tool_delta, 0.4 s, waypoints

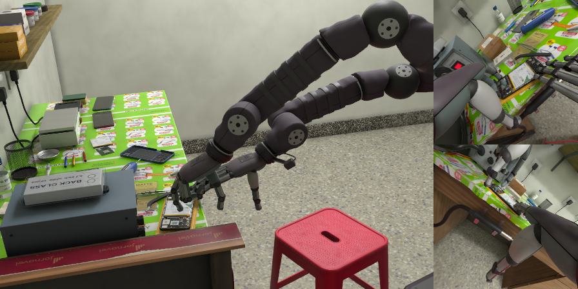R 11 705 1183, -24 97 -6, -95 -25 -21, 114, tips 15 -25 137, 27 159 110, 4 167 119, -18 161 111, -42 136 96. L -76 631 1064, 0 100 0, 100 0 -4, 54, tips 15 6 139, 15 -90 141, 7 -35 80, -9 -32 70, -22 -32 62. Camera 1433, -2 40 91, 100 6 0

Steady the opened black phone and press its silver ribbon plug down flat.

R500497504501500500500t500500500i500500500m500497504r500500500l500500500 L499503503500500500499i500500500m500500500r500501500l501500500
